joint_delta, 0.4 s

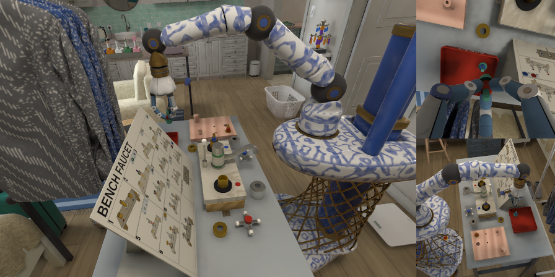R joints 1 45 11 58 -8 79 -71, 641 49 188, -1 1 -100, 18 98 0, 10, tips 0 -13 145, 12 7 144, -11 7 145. Torso joints 518. Base. Camera 446 729 536, 6 -83 -56, -100 -4 -4

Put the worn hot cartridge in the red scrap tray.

R529602495449484444440516t500527481i467481472m533481470 B500500500
